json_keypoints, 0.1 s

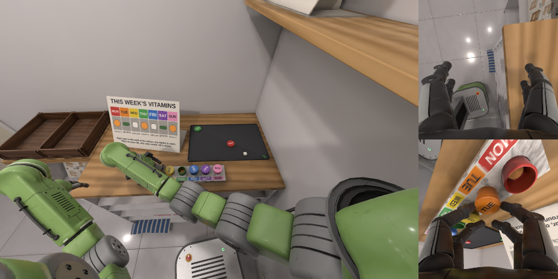R 508 171 66, 26 -35 -90, 81 59 1, 42, tips 18 -29 147, 18 29 146, -18 13 143, -18 -14 143. L 383 503 113, 8 27 -96, 96 -29 0, 126, tips 18 74 147, 18 -74 147, -18 -74 147, -18 74 147. Base. Camera 108 -12 699, 64 -13 -76, -19 -98 0
{"right": {"points": [476.6, 212.2, 174.6, 482.9, 152.4, 66.2, 532.7, 189.1, 66.5], "thumb": [18.2, -29.4, 146.6], "index": [18.4, 28.6, 146.2], "middle": [-18.4, 13.4, 142.8], "ring": [-18.4, -13.8, 142.7]}, "left": {"points": [373.3, 471.5, 228.1, 452.9, 482.5, 112.8, 313.0, 524.4, 112.8], "thumb": [18.4, 74.0, 146.6], "index": [18.4, -74.1, 146.5], "middle": [-18.4, -74.1, 146.5], "ring": [-18.4, 74.1, 146.5]}, "base": [0.0, 0.0, 0.000]}

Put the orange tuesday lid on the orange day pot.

{"right": {"points": [476.7, 211.3, 171.9, 488.0, 154.9, 63.8, 527.4, 183.8, 63.9], "thumb": [18.2, -30.4, 146.6], "index": [18.4, 29.6, 146.2], "middle": [-18.4, 17.1, 143.7], "ring": [-18.4, -17.4, 143.6]}, "left": {"points": [373.8, 471.5, 228.1, 453.3, 482.4, 112.7, 313.3, 524.3, 112.8]}, "base": [0.2, 0.0, 0.000]}
